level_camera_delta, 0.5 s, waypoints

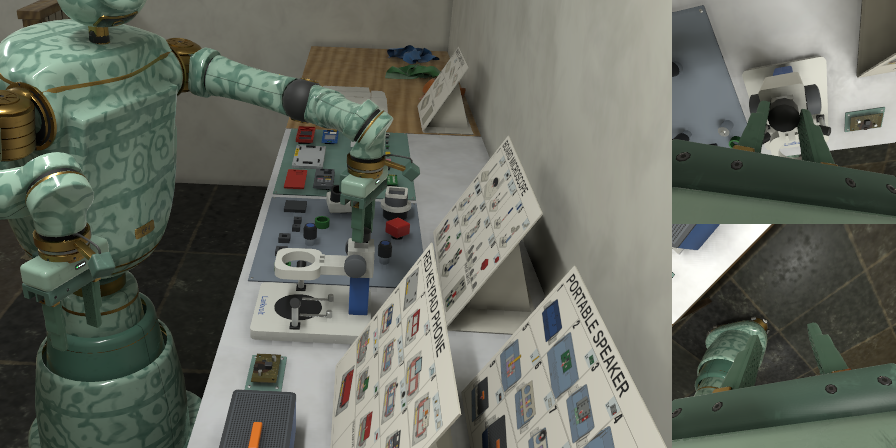R -336 589 844, 0 100 0, -45 0 -89, 53. L 69 632 1248, 0 100 1, -43 1 -90, 33. Base. Camera 826, 1 44 90, 100 -3 0

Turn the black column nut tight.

R500500500500500500501 L500501500500631500492 B500500500
